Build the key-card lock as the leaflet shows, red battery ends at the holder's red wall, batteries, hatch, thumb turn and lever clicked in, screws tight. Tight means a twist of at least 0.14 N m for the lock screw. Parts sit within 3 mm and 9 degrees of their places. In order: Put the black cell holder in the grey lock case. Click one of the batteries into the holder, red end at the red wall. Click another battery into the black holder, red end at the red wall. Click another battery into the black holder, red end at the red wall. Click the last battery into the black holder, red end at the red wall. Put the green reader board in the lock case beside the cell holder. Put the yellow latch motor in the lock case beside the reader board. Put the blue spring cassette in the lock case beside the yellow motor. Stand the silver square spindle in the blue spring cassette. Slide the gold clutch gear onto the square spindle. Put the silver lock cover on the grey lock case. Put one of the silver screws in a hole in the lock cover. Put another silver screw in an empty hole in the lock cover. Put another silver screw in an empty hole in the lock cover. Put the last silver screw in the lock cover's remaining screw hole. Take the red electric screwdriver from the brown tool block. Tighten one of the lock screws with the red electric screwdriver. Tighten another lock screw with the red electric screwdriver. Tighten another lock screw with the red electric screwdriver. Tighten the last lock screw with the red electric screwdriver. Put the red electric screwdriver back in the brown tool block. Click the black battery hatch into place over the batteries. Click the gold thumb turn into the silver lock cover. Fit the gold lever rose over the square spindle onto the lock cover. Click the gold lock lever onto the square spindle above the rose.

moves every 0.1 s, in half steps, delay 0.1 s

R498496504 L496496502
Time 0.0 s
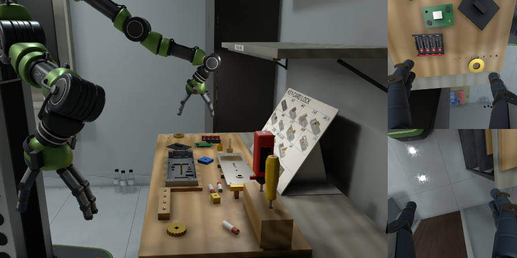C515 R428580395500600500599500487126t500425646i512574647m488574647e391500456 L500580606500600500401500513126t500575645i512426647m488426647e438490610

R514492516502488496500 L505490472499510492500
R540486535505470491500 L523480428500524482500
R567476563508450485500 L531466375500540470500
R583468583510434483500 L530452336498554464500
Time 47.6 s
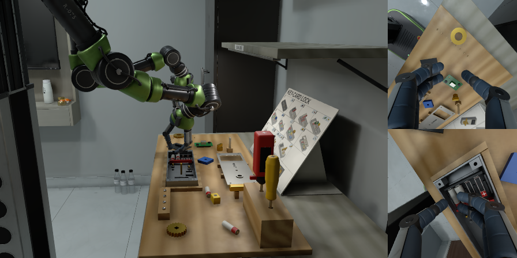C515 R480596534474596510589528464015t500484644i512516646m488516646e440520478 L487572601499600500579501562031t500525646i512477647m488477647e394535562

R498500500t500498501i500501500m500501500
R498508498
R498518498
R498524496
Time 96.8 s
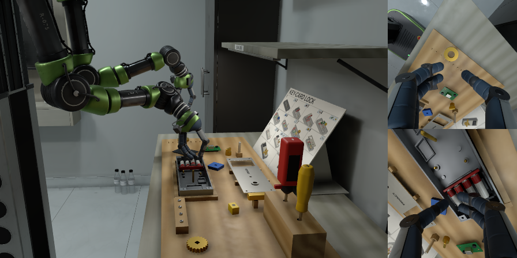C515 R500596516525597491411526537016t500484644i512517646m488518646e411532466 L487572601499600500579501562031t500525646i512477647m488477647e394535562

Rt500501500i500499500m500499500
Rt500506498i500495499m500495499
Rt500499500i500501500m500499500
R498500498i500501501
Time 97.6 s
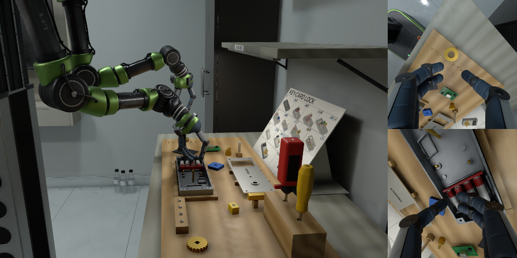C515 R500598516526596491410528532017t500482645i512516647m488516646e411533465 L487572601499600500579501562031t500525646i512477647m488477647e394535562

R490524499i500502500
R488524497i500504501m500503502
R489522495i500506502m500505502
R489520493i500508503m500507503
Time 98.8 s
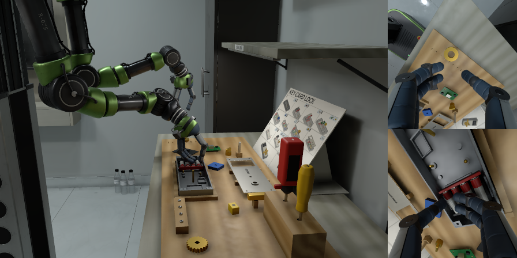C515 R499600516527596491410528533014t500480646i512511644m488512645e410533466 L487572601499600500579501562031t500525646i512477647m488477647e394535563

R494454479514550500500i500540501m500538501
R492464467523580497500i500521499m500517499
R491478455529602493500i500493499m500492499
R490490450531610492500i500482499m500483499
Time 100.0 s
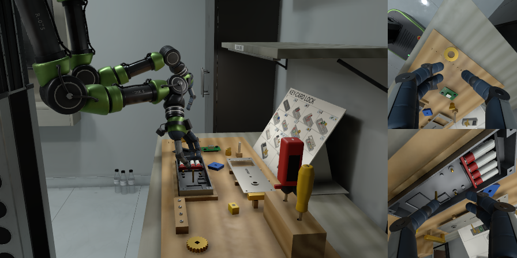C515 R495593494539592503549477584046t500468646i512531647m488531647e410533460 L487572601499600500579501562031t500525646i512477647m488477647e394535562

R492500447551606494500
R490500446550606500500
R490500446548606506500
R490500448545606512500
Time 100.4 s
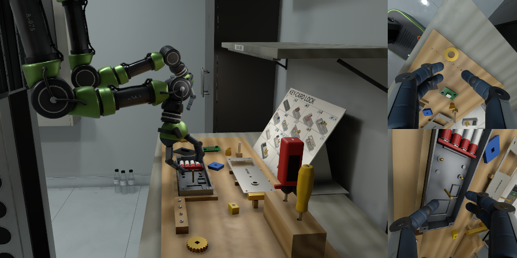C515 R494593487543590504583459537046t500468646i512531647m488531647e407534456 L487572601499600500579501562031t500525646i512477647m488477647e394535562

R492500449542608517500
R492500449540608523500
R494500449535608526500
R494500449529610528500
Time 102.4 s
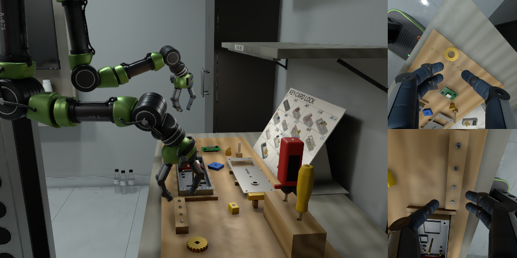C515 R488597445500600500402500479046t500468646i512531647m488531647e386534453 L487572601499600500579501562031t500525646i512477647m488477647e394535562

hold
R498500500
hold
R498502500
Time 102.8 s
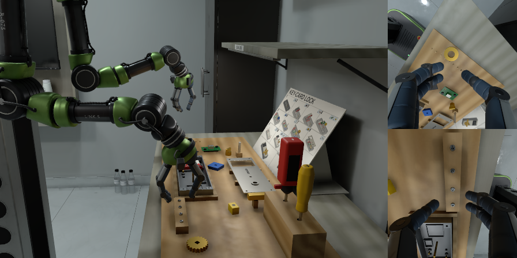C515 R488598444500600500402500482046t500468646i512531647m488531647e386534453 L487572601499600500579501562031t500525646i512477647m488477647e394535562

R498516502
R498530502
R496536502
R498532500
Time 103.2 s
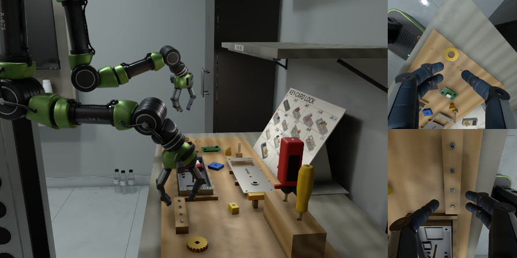C515 R488601445500600500402500482046t500468646i512531647m488531647e386534453 L487572601499600500579501562031t500525646i512477647m488477647e394535562

R498524500
R498516500
hold
hold
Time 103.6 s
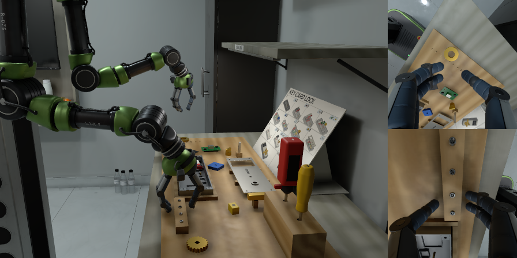C515 R488605445500600500402500482046t500468646i512531647m488531647e387534453 L487572601499600500579501562031t500525646i512477647m488477647e394535562

hold
hold
hold
hold
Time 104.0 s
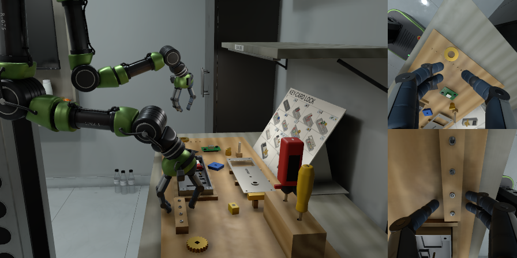C515 R488605445500600500402500482046t500468646i512531647m488531647e387534453 L487572601499600500579501562031t500525646i512477647m488477647e394535562

hold
hold
Rt500505500i500495500m500495500
hold
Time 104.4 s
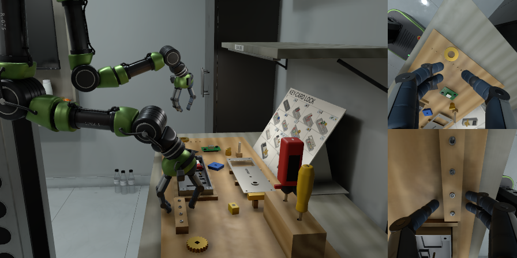C515 R488605445500600500402500482045t500468646i512530647m488530647e387534453 L487572601499600500579501562031t500525646i512477647m488477647e394535562

Rt500505500i500495500m500495500
Rt500505500i500495500m500495500
Rt500505500i500495500m500495500
Rt500505500i500495500m500495500
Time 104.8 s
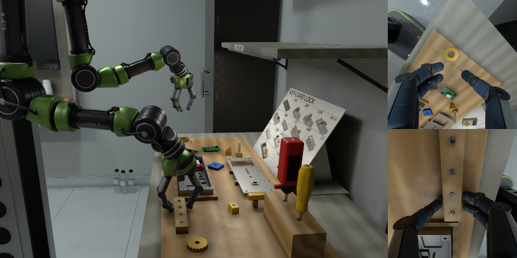C515 R488605445500600500402500482034t500474646i512525647m488525647e387534453 L487572601499600500579501562031t500525646i512477647m488477647e394535562

Rt500505500i500495500m500495500
Rt500505500i500499500m500495500
Rt500500499m500495500
Rt500508497i500493498m500494498
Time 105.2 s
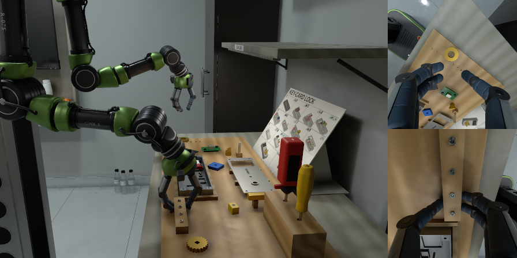C515 R488605445500600500402500482027t500477646i512523647m488521647e387534453 L487572601499600500579501562031t500525646i512477647m488477647e394535562

Rt500522490i500481493m500484493
R500500502t500534482i500472488m500474488
Rt500537479i500470486m500472486
Rt500535480m500472487
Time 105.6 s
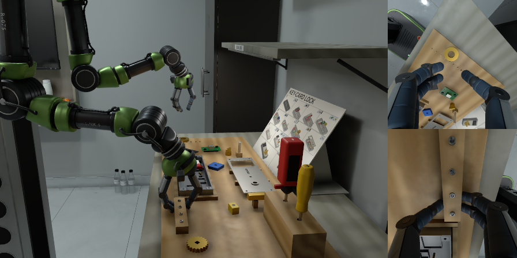C515 R488605445499600500402499482024t500479644i512521646m488519646e387534453 L487572601499600500579501562031t500525646i512477647m488477647e394535562

hold
hold
R496498503t500534481
R493498505
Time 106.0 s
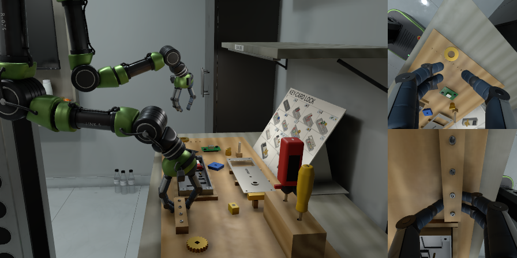C515 R488606445499600500402499482024t500480644i512521646m488519646e387534453 L487572601499600500579501562031t500525646i512477647m488477647e394535562

R491498509
R486498512
R482498516
R479498522
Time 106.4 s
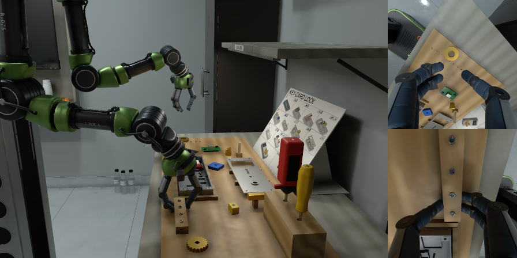C515 R488605445500600499402500482024t500479644i512521646m488519646e386534453 L487572600499600500579501562031t500525646i512477647m488477647e394535562

R475498525
R472498529
R468498532
R465498536
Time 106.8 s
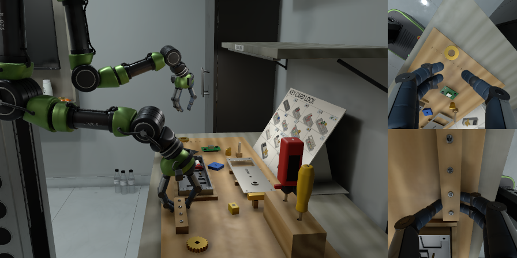C515 R487605445501600499402501483024t500477644i512518645m488516646e384534452 L488572600499600500579501562031t500525646i512477647m488477647e394535562

R466500532t500538479i500475488
R466500528504498502500
R469502524
hold
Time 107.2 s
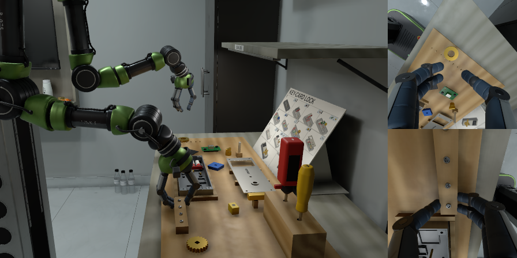C515 R486605449502600499401501483024t500473645i512514644m488512644e382534452 L487572601499600500579501562031t500525646i512477647m488477647e393535562

hold
hold
hold
R468502514
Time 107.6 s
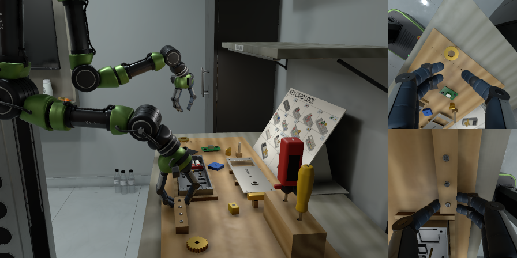C515 R486605449502600500401502483024t500472645i512514644m488512644e382533452 L487572601499600500579501562031t500525646i512477647m488477647e393535562

R464502512
R459502509
R455502509
R451504506t500545478i500481491m500482491
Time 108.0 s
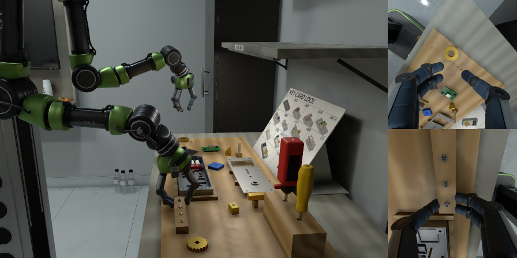C515 R485605449502600500401502483024t500470645i512511643m488510643e381533452 L488572601499600500579501562031t500525646i512477647m488477647e393535562

R447504506
R447504504
R449504504t500548477
R453504502
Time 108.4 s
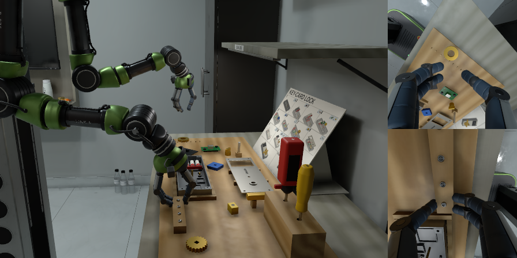C515 R483605449503600500401503483024t500466646i512508643m488506643e378533453 L488573601499600500579501562031t500525646i512477647m488477647e393535562

Rm500487492
Ri500486492
hold
hold
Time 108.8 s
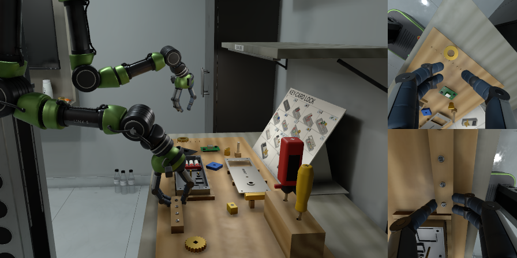C515 R482605449503600500401503483024t500466646i512508643m488506642e377533453 L487572601499600500579501562031t500525646i512477647m488477647e393535562

R462506501
R460506501
R455506503
R453506502
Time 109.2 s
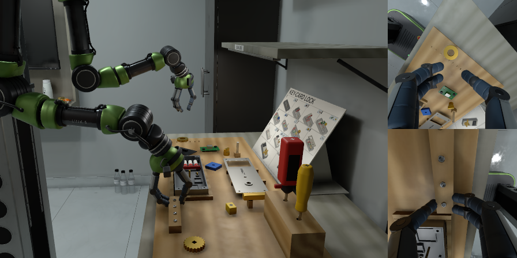C515 R481605449503600500401503483024t500466646i512508643m488506642e376532453 L487572601499600500579501562031t500525646i512477647m488477647e393535562

R451506502
R449506502
R449506502
R449506502t500550476
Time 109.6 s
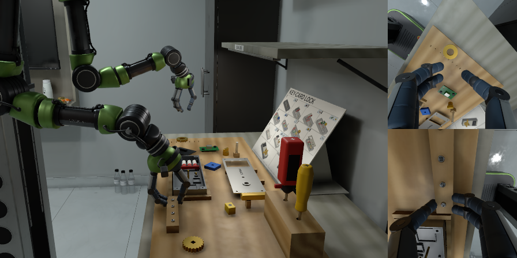C515 R479604449503600500401503483024t500466647i512507642m488505641e374532453 L488573601499600500579501562031t500525646i512477647m488477647e393535562

hold
R457506503m500489494
R469506502
R482506502
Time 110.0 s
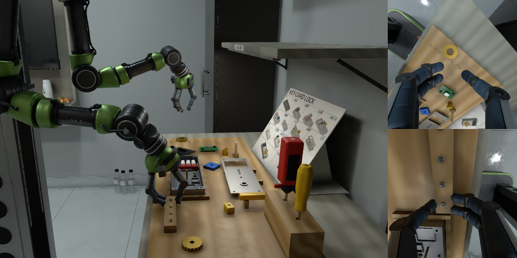C515 R478604449503600500401503483023t500465647i512507642m488504640e373532453 L487573601499600500579501562031t500525646i512477647m488477647e393535562

R496506503
R508506503
R514506502
R518508502t500545478i500480491m500483492
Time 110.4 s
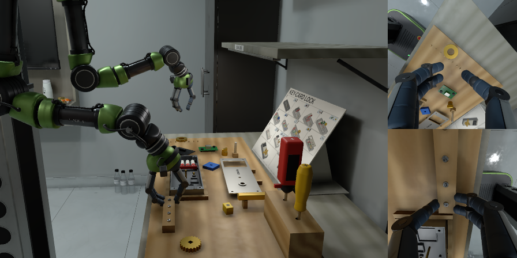C515 R478604450501600500401501483023t500471646i512512643m488509642e375532453 L486572601499600500579501562031t500525646i512477647m488477647e393535562

R516508500t500542479i500476489m500479490
R512508499
Rt500540479i500476490m500478492
hold
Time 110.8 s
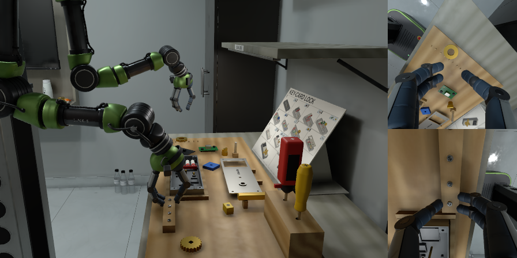C515 R480604450499600500401499483023t500476645i512517644m488514643e379533453 L486572601499600500579501562031t500525646i512477647m488477647e394535563

hold
Rt500538479i500473489m500476490
hold
Rt500529486i500479492m500481493
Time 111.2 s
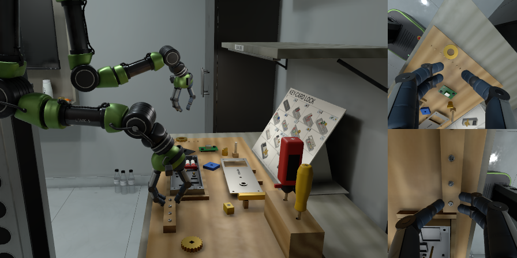C515 R481604450499600500402499483023t500478645i512519645m488516643e380533452 L487572601499600500579501562031t500525646i512477647m488477647e394535563

R500504500t500510496i500492498m500493498
R498500502500500500500t500499500i500501500m500500501
R498496502t500498500i500502500m500502501
R498494502500498500500t500498500i500503500m500503501
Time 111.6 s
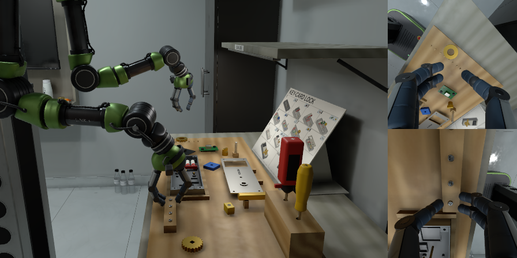C515 R481604450499600500402499483026t500475645i512520645m488517644e380533452 L487572601499600500579501562031t500525646i512477647m488477647e394535563

R499494506500490498500t500497500i500504500m500504500
R499494510500482496500t500495500i500506501m500509501
R500496520500472496500t500496500m500509502
R497498528500468498500i500504501
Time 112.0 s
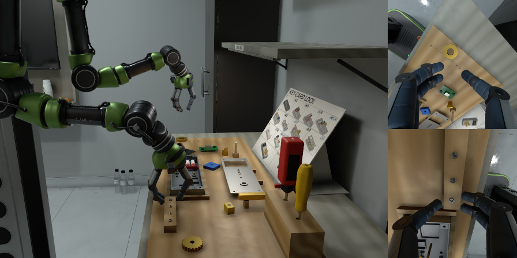C515 R481603451500600500403500476036t500471645i512525645m488523645e379533452 L487572601499600500579501562031t500525646i512477647m488477647e394535563

R496498530500474500500
R497498528500486500500i500502501
R497498522m500501500
R498500520
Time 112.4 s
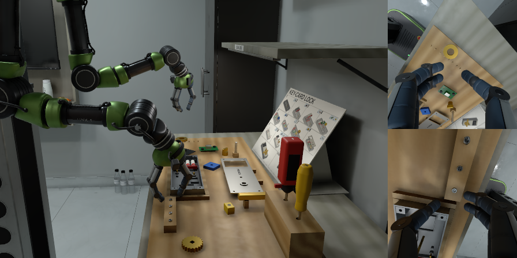C515 R481603456500600500407500463041t500470645i512528646m488528646e379533452 L487572601499600500579501562031t500525646i512477647m488477647e394535562

R498500518
R495500524
R495500526
R494500532t500497501
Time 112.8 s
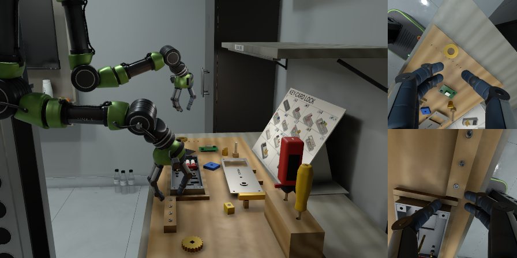C515 R481603458501600500407500464039t500472645i512529647m488528646e379533451 L487572600499600500579501562031t500525646i512477647m488477647e394535562

R492500535t500496501
R491500541t500494501
R488500545
R488500551t500491501
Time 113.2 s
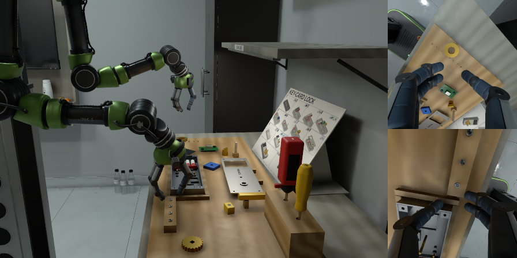C515 R482603458501600499406501466037t500475645i512529647m488528646e379533450 L487572599499600501579500562031t500525646i512477647m488477647e394535562

R488498551t500490502
R489498553t500489502
R490498551t500488502
R490500551t500487502
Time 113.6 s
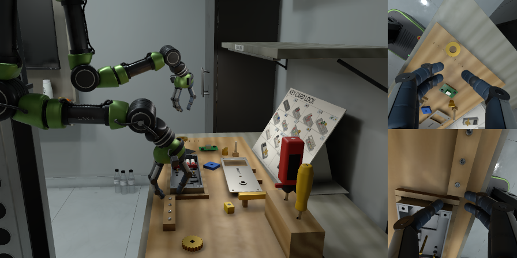C515 R481603460501600498405500467037t500475645i512529647m488528646e379533449 L487572600499600500579500562031t500525646i512477647m488477647e394535562

R497496508498500500500t500487502i500497500m500499501 B500500500
hold
Rt500487502
Ri500499500m500499500
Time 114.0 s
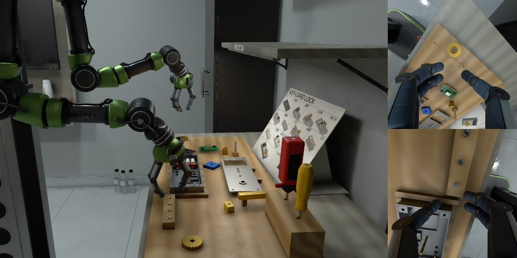C515 R481602461501600497405500469040t500470646i512527647m488528647e379533449 L486572601499600500579501562031t500525646i512477647m488477647e394535563

hold
hold
Rt500493500
Rt500495500
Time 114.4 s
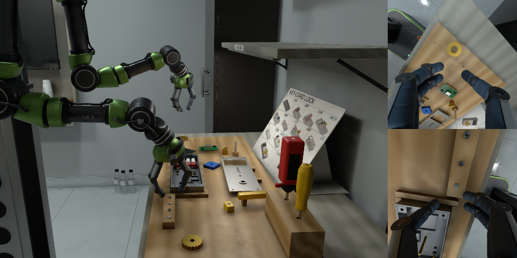C515 R481602461501600498405500468043t500467647i512527647m488527647e379533450 L487572601499600500579501562031t500525646i512477647m488477647e394535563

Rt500497500
Rt500499500
Rt500500499 Lt500498500i500502500m500502500
R501488492t500501500 L503504492500496500500t500497499
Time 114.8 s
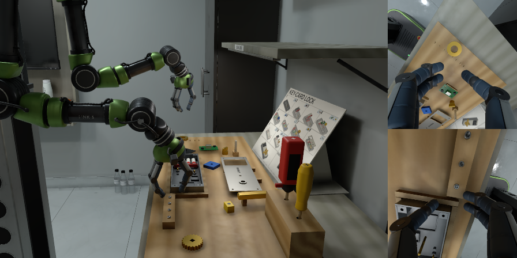C515 R481602461501600497405500468044t500467646i512527647m488527647e379533449 L487572601499600500579501562031t500525646i512477647m488477647e394535562

R500476480t500501500 L512512481500492500500t500499500i500501500m500501500
R501464474t500502500 L520520468500486500500t500497499i500502499m500502499
R503464478500496500500t500504500 L527524459500482498500t500499500i500501500m500501500
R506472485500490500500 L530526453500480498500t500497499i500502499m500502499
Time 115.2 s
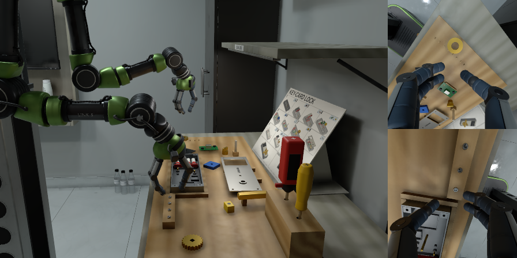C515 R481599458501600498405500468042t500468646i512527647m488527647e378533450 L490575597499600500575501566026t500522645i512479646m488479646e395535562

R512482487502482500500 L534528450500478498500t500494498i500505499m500505499
R516490488502476500500 L537530446500476500500t500490497i500508498m500508498
R520494488500472500500 L537534444500476500500t500502501i500499501m500499501
R522496489500466500500 L537534444500476500500t500504502i500497501m500497501
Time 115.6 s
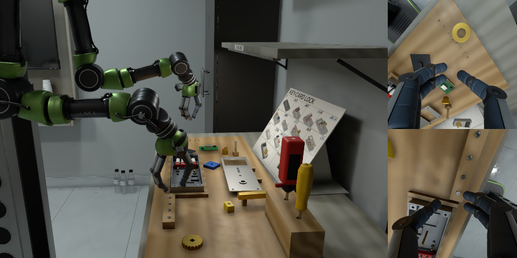C515 R484595456501600499409500458039t500471646i512527647m488527647e380533451 L496580589499600500566500575014t500515643i512484645m488484645e399534563

R526494485500462500500 L537534444500476500500
R530492484502454502500 L537534444500476498500
R537490480502446502500 L537534446500476498500
R545490475502434502500 L535534448500478498500
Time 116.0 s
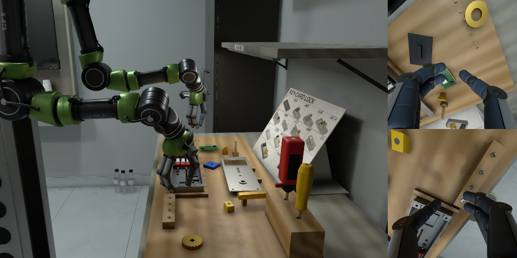C515 R489595454501600499422500437039t500471646i512527647m488527647e387534452 L503586579500600500554500584023t500521645i512480646m488480646e406534562

R554490470502424500500 L532532452500478500500
R560488467502414500500 L527530457500480500500
R563486465502410500500 L525528463500482500500
R560486469502414500500 L520528468500486500500
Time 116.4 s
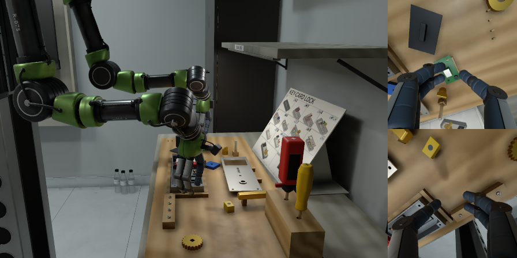C515 R498593449500600500458500409039t500471646i512527647m488527647e403535450 L509592571500600501543500590024t500521645i512480646m488480646e414532560

R552486474502424500500 L515528474500488500500
R534490482502448500500 L510520485
R517492490500472500500
R504496497500490500500 L498502498
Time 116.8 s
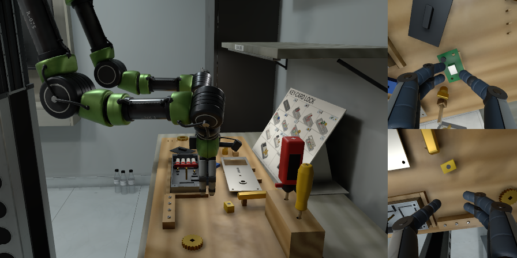C515 R507591445500600501498501400039t500471646i512527647m488527647e421531446 L512597567499600501537499593024t500521645i512480646m488480646e419530559

hold
R496498502
hold
hold
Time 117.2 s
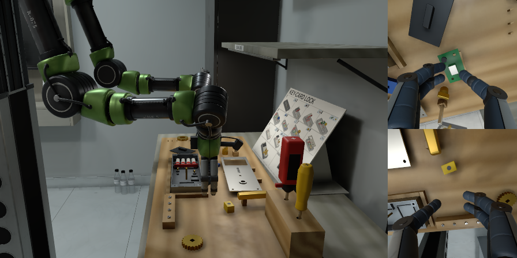C515 R507591444500600501501501400039t500471646i512527647m488527647e423531445 L511597566500600501537500593024t500521645i512480646m488480646e419530558

L500498502
L500498504
hold
hold
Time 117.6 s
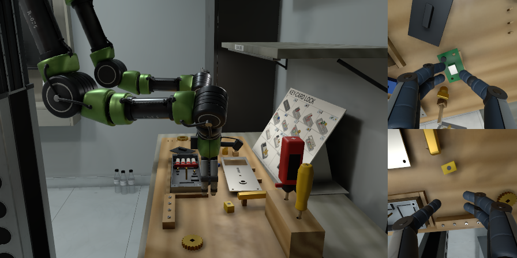C515 R507591444500600501501501400039t500471646i512527647m488527647e423531445 L512597567500600501537500593024t500521645i512480646m488480646e420530558

hold
L498512502498500498500
L498524504
L496534503
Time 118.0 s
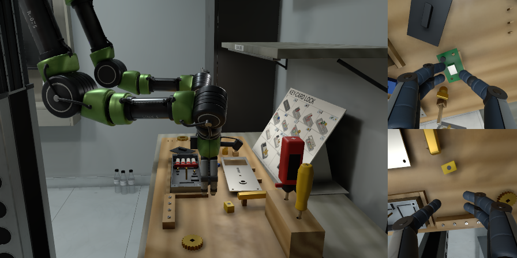C515 R507591444500600501501501400039t500471646i512527647m488527647e423531445 L512598567500600500537500593024t500521645i512480646m488480646e420530559

L496530502
L498522502
L498514500
hold
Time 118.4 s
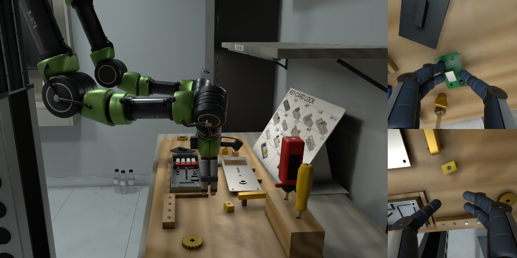C515 R507591444500600501501501400039t500471646i512527647m488527647e423531445 L512602567500600500537500593024t500521645i512480646m488480646e420530559

Li500500501
hold
Lt500501500
hold
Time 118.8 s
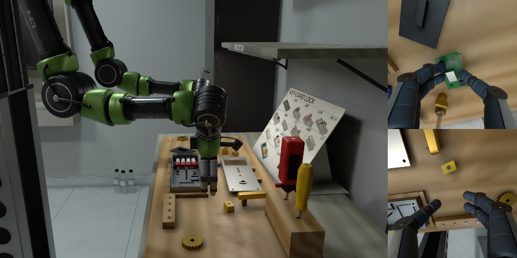C515 R507591444500600501501501400039t500471646i512527647m488527647e423531445 L512603567500600500537500593023t500521645i512480646m488480646e420530559

Lt500496500i500502501m500504500
Li500503501
Lt500495500m500505500
Lt500495500i500504501m500505500
